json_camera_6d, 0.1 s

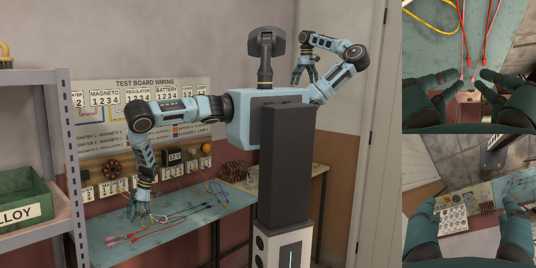R 540 -272 1507, 1 98 22, -93 9 -37, 112, tips 19 -66 131, 19 66 131, -19 66 131, -19 -66 131. L -281 355 1227, -28 96 0, 59 17 -79, 29, tips 19 23 109, 19 -23 109, -19 -18 132, -19 18 131. Base. Camera 692, -1 -98 -22
{"right": {"position": [0.540, -0.272, 1.507], "rotation": [0.378, 0.198, -0.904, -0.926, 0.089, -0.368], "gripper": 0.112, "thumb": [0.019, -0.066, 0.131], "index": [0.019, 0.066, 0.131], "middle": [-0.019, 0.066, 0.131], "ring": [-0.019, -0.066, 0.131]}, "left": {"position": [-0.281, 0.355, 1.227], "rotation": [0.760, 0.217, 0.613, 0.589, 0.170, -0.790], "gripper": 0.029, "thumb": [0.019, 0.023, 0.109], "index": [0.019, -0.023, 0.109], "middle": [-0.019, -0.018, 0.132], "ring": [-0.019, 0.018, 0.131]}, "base": [0.000, 0.000, 0.000]}

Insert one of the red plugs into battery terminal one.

{"right": {"position": [0.540, -0.272, 1.507], "rotation": [0.378, 0.196, -0.905, -0.926, 0.089, -0.368], "gripper": 0.112, "thumb": [0.019, -0.066, 0.131], "index": [0.019, 0.066, 0.131], "middle": [-0.019, 0.066, 0.131], "ring": [-0.019, -0.066, 0.131]}, "left": {"position": [-0.282, 0.375, 1.231], "rotation": [0.741, 0.213, 0.637, 0.616, 0.164, -0.771], "gripper": 0.030, "thumb": [0.019, 0.023, 0.109], "index": [0.019, -0.024, 0.109], "middle": [-0.019, -0.018, 0.132], "ring": [-0.019, 0.018, 0.132]}, "base": [0.000, 0.000, 0.000]}
